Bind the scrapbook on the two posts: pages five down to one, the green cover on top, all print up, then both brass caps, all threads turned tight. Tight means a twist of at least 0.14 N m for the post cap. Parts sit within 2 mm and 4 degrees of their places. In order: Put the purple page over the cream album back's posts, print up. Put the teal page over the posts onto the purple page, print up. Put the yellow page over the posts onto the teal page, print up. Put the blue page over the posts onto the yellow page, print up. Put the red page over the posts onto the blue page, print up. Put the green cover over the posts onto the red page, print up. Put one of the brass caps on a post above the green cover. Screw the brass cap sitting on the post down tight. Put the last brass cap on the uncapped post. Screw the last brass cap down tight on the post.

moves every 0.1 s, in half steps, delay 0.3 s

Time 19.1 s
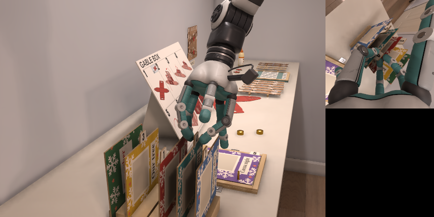C519 R517567402467581452410489543016t500484647i613463629m510513646r491513647l389464631e595431421

Rt500502500m499499500r501498500
Rt500505500m497496500r503496500
Rt500505500r503496500
Rt500505500m497496500r503495500
Rt500505500m497496500r504495500
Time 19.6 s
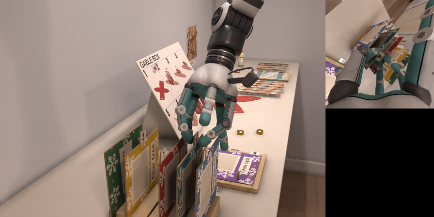C519 R517568402467581452410489543016t500485647i613463629m510513646r491513647l389464631e594432421

Rt500505500m496496500r504494501
Rt500501500m495494502r505494501
Rt500507496i499500501m495495496r506493495l499500499
Rt500519486i497501503m488485485r512484484l501500501
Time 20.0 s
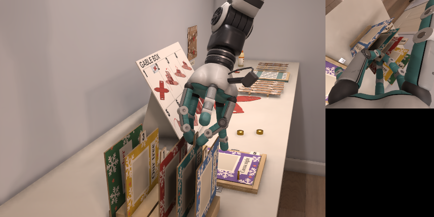C519 R517568402467581452410489543005t500491647i613463629m507509647r493508648l389464631e594432421

Rt500529477i494502505m483479476r518477475l504501503
Rt500529475i492503507m482477475r519476474l506502505
R503494501t500527478m483477477l506502505
R504480503i494502505r518475476l506502505
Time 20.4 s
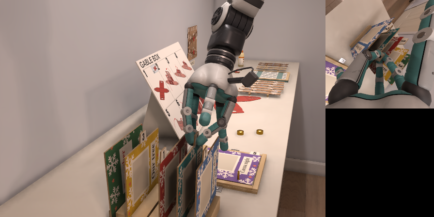C519 R517568402467581452410489543000t500493646i612463630m506506648r494506649l390464632e594432421

R504462503498500501500i494502505l506502505
R506440508
R510426517496502500500
R521428543488508499500
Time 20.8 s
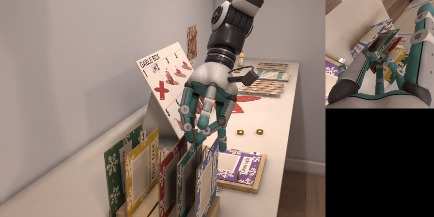C519 R517566402467581452410489543000t500495645i604466637m506507647r495507648l396466637e595431421

R531442569481514498500
R538458588474518497500
R542472593471518496500
R544486592473520495500
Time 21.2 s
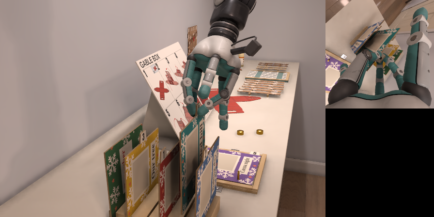C519 R519552406466579450412491546000t500495645i600467640m506507647r495507648l400467640e602422423

R544496587473522495500
R543504579472522493500
R542510573472522492500
R540518565472522489500
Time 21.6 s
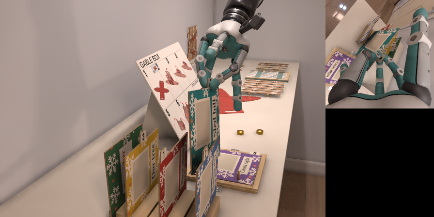C519 R528546425460570441419503559000t500495645i600468640m506507647r495507648l400467640e608420435

R538522557474522488500
R536526552474520488500
R534530548475522490500
R532534544474522488500
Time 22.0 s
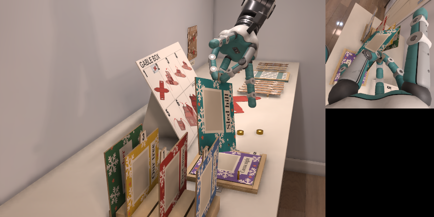C519 R536548441453560435431522569000t500495645i600468640m506507647r495507648l401467640e611426448

R532534543474522488500
R531536541474522488500
R530538539476522487500
R528538540476522487500
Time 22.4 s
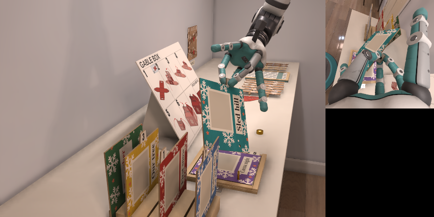C519 R543554452447551432445541573000t500495645i600468640m506507647r495507648l401467640e613434459

R527538538474522488500
R529538537474524488500
R529538537476524487500
R526538536476522487500
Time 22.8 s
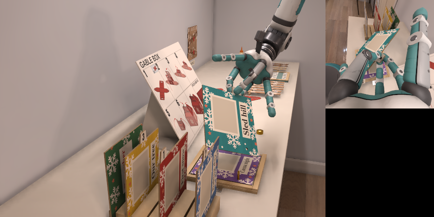C519 R549562461441543432462559571000t500495645i600468640m506507647r495507648l401467640e615444468

R525540534474522488500
R525540534474522488500
R527540534475522485500
R526540532475522485500
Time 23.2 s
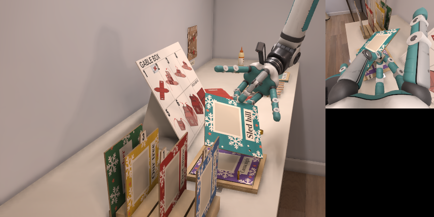C519 R554571469433537435480575563000t500495645i600468640m506507647r495507648l401467640e620454476

R525540528474522488500
R521540525474522488500
R520540519474522488500t500527478m482477478r518476477
R516538510478520491500
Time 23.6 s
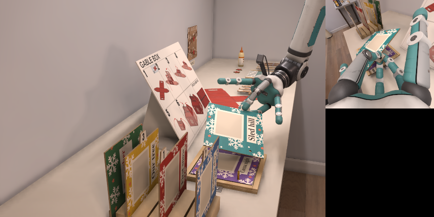C519 R560580477427532440498587549000t500495645i600468640m506507647r495507648l401467640e624465482

R509532500483516493500
R501524488488510494500
R498518481492506497500
R497510484496504500500
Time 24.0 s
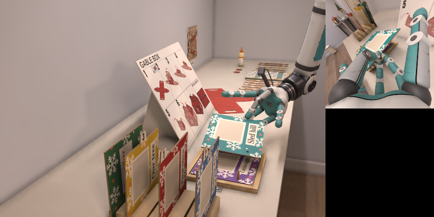C519 R563589482420527447512594531000t500495645i600468640m506507647r495507648l401467640e628475485

hold
R501498497500500500500
hold
R499496494
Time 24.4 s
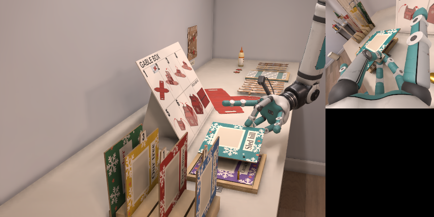C519 R563593480418526449516596523000t500495645i600468640m506507647r495507648l401467640e628480485

R488496470499500498500
R477496447500500496500
R477498447
R485498459
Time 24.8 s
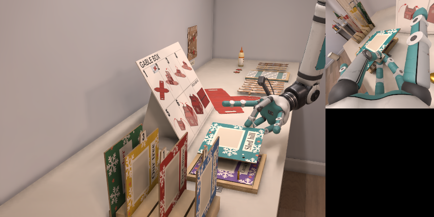C519 R563593479418526449516596523000t500495645i600468640m506507647r495507648l401467640e628479485

R491502473
R497504484
R500506491
R500508496
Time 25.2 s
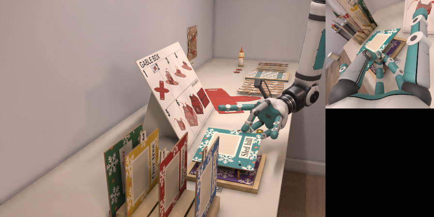C519 R558593469418528449518596523000t500495645i600468640m506507647r495507648l401467640e622476481

R501514497
R501520497
R501522497
R502518499
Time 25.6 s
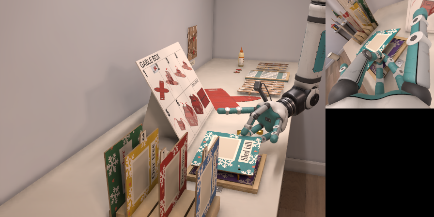C519 R557595467418528449518596523000t500495645i600468640m506507647r495507648l401467640e620478481

R502510499
hold
hold
hold
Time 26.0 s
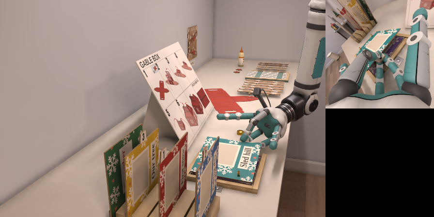C519 R557599467418528449518596523000t500495645i600468640m506507647r495507648l401467640e620483480

hold
Rt500527477
R501498497
hold
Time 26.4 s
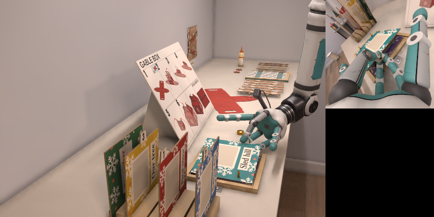C519 R557600467418528449518596523000t500495645i600468640m506507647r495507648l401467640e620483480

R501498497
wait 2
R501498497499500498500t500515490m490487490r510487490
R501498497501500497500t500500501m500499500r500499500
R501498497504500494500t500499500m500501500r499500500
R502500499508500489500m500500499r500500499
R499502498508500485500t500500499m500500499r500500499
R499502498508500485500t500499499m500500499r500500499
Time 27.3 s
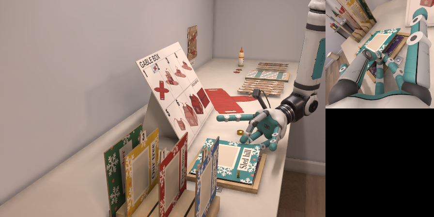C519 R557600467419529449519595523002t500494645i600468640m506508648r494508648l401467640e620482480

R502500499506500490500t500495499i501500499m502502499r498503499l499500499
Rt500492501i507498495m502502499l493498495
Ri510497492r498502499l490497492
hold
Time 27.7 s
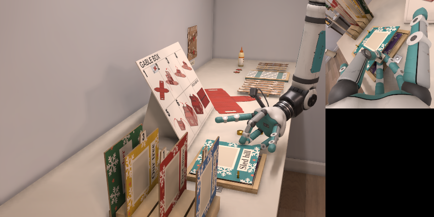C519 R557601467422539451528592529005t500493645i600468640m507510648r493510648l401467640e618477479

Rt500499501i507498494l493498494
R504498503t500499501m500501500r499501500l493498494
R511498513i503499497
R520496524502500499500r500502500
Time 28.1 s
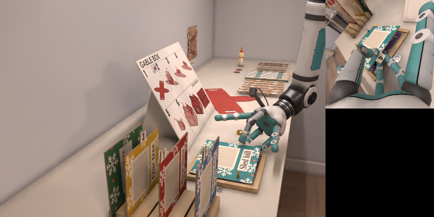C519 R557601467422541452529591530014t500485646i608465634m509512647r491512647l394465635e618476479

R524490531506498495500
R515478526513492494500
R499464512521484497500r500499500
R479456488528474502500
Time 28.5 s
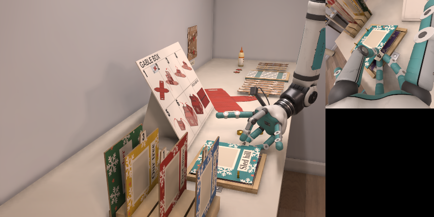C519 R558601469423541452530591530015t500484647i612464630m509513647r490512647l388464630e620476480

R458452463531466509500
R443448445533462513500
R433446435535458517500
R428444428535458518500
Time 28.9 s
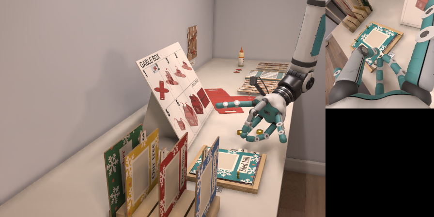C519 R559595472429550450527585546016t500484647i612464630m509513647r490513647l387464629e620466479

R426444425534458519500
R426444425533456518500
R426446425533456518500
R423446424532456520500
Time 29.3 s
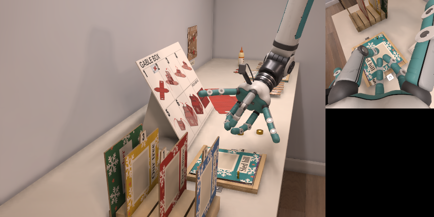C519 R547585461438555444504573568016t500484647i612464629m509513647r491513647l387464629e609454467

R422448422532458520500
R423448424534458519500
R425448423534456519500
R425448423532456520500
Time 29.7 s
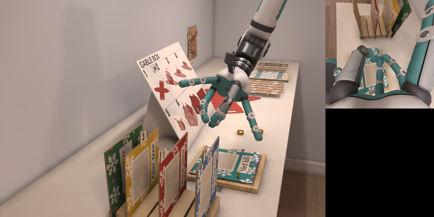C519 R529573442450563440466549580016t500484647i612464629m509513647r491513647l387464629e601444452

R425452423532458520500
R427458426531460518500
R432466428530462517500
R442478439526466517500
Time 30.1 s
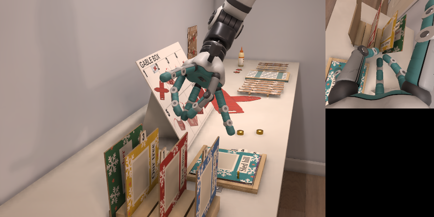C519 R512562426460571443435522573016t500484647i612464629m509513647r491513647l387464629e596437437

R452492450522472514500
R466506465516480510500
R478516477510486506500
R490516489
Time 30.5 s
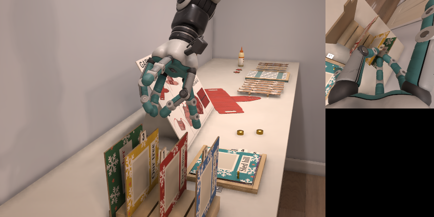C519 R497556410466579449416498554016t500484647i612464629m509513647r491513647l387464629e592437425

R498506496501498502500
hold
hold
hold
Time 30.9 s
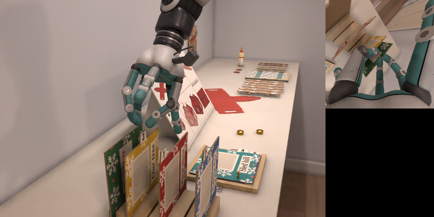C519 R491559405468581452410490543016t500484647i612464629m509513647r491513647l387464629e588441421

hold
hold
R504498503
R504498505
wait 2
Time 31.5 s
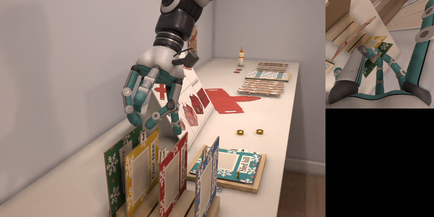C519 R491559404467581452410490543016t500484647i612464629m509513647r491513647l387464629e588441421

hold
R501514502
R501530502
R501536502
R503530501
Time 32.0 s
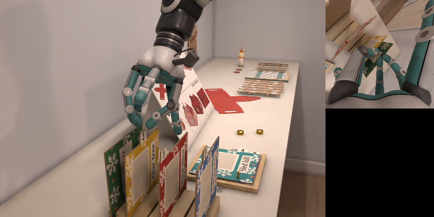C519 R491559405467581452410490543016t500484647i612464629m509513647r491513647l387464629e588441421

R504520500
R504508500
R503500501
hold
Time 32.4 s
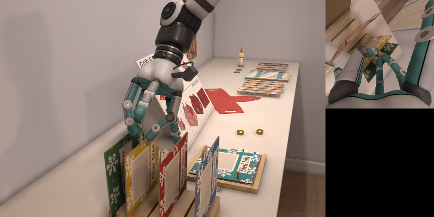C519 R491566405467581452410490543016t500484647i612464629m509513647r491513647l387464629e586446421

Rt500504500m498497500r503497500
Rt500506500m497495500r504495500
Rt500506500
Rt500506499m497495499r504494499
Rt500506499m496495500r505494501
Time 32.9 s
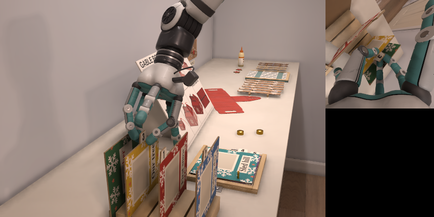C519 R491567405467581452410490543015t500485647i612464629m509513647r491512647l387464629e586447421

Rt500501500m495494502
Rt500506496m495495496r505494495
Rt500518487i496501504m488486485r512485485l503501502
Rt500529477i494502505m483479475r517478476l506502505
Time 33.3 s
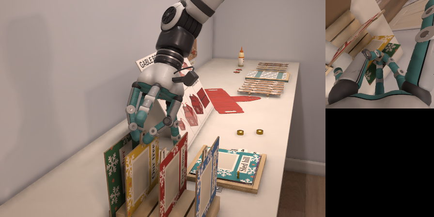C519 R491567405467581452410490543004t500492647i612464629m507508648r494508649l387464629e586447421

Rt500529476i494502505m482477475r518476475l508502507
Ri494502505m482477477l506502504
Rt500527478i494502505r517476477l503501502
Ri494502504l503501502
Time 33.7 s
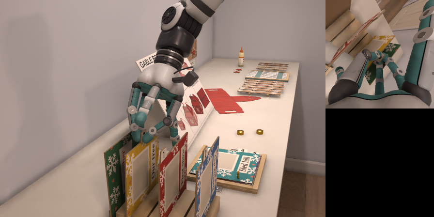C519 R491568405467581452410490543000t500494645i610465632m506507647r495507647l392465634e586447421

Ri494502504l506502504
Ri494502504
R503488501i493502504
R503470501l503501502
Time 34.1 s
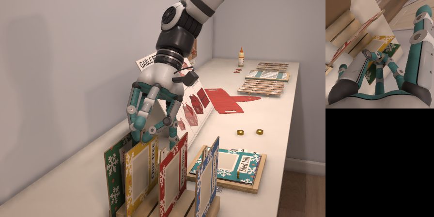C519 R491567405467581452410490543000t500495645i602467638m506507647r495507647l399467639e586447421

R504448505
R508430512497502499500i497501502
R515432531489510496500
R526452554481518493500
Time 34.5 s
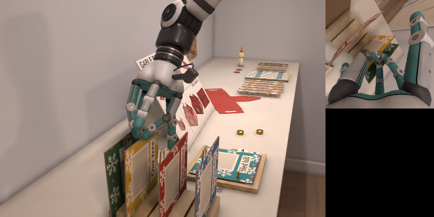C519 R491565405467581452410489543000t500495645i594469643m506507647r495507647l404469642e587445421

R532478571476524492500
R534494575473526491500
R535504572473526491500i501500499m483477478
R536510571473524491500
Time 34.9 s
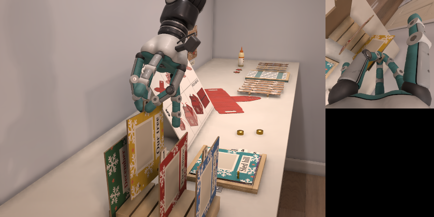C519 R494552411466579449414495550000t500495645i592470645m506507647r495507647l406469643e592437425

R536512571473524491500
R537514569473526491500i498500501
R538516566473526491500
R540518565473524491500
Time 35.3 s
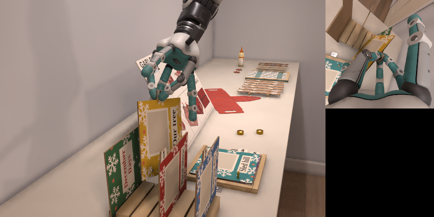C519 R501553426460570441425512565000t500495645i592470644m506507647r495507647l406469643e595438435

R544520563472522489500
R545518561472524489500
R547520557472524489500
R548520554474524488500
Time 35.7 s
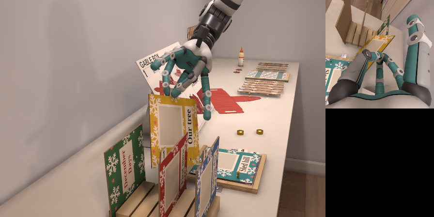C519 R508556441453561436440531574000t500495645i590470645m506507647r495507647l406469643e598443446

R548522554474524488500
R548522554473522491500
R551526551473522491500m482478479
R551528551472524489500
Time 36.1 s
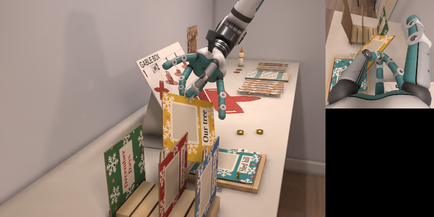C519 R518561453447552433457551574000t500495645i590470645m506507647r495507647l406469643e602448456

R554532547472524489500
R556534546472524489500
R555538545474522488500
R556540542474522488500
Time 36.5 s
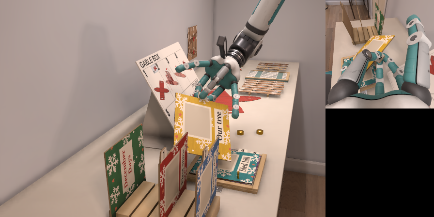C519 R528566465439543434474568568000t500495645i590470645m506507647r495507647l406469643e607455466

R557542539472524489500
R557544539472524489500
R555546536475524490500
R554548529475524490500
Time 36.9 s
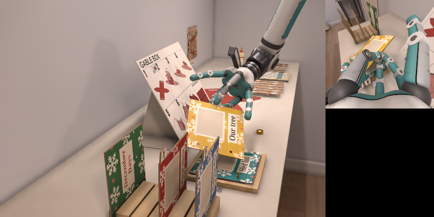C519 R540574475431536437492583556000t500495645i590470645m506507647r495507647l406469643e614463475

R547546520475522490500
R536540510479518493500
R522532496484514494500
R510524484489510496500
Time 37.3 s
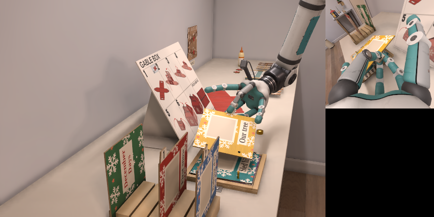C519 R551584483423530444507592538000t500495645i590470645m506507647r495507647l406469643e622474481

R504516480494506496500
R500506487497502499500
hold
hold
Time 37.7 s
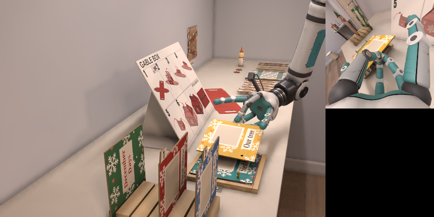C519 R556592484418526449515596524000t500495645i590470645m506507647r495507647l406469643e625480483

hold
hold
hold
R500498496
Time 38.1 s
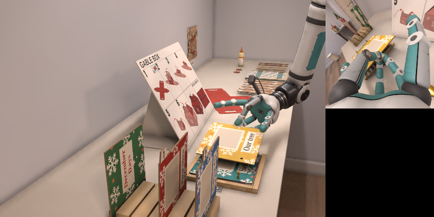C519 R556593482418526449516596523000t500495645i590470645m506507647r495507647l406469643e625481483

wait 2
Rt501527477m482479479
hold
R499496494
R489496472497496499500
R477498453496494495500
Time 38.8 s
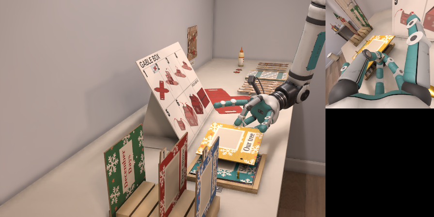C519 R556593482418526449516596523000t500495645i590470645m506507647r495507647l406469643e624481483

R478500449496496497500
R485500459
R491500473
R495502485
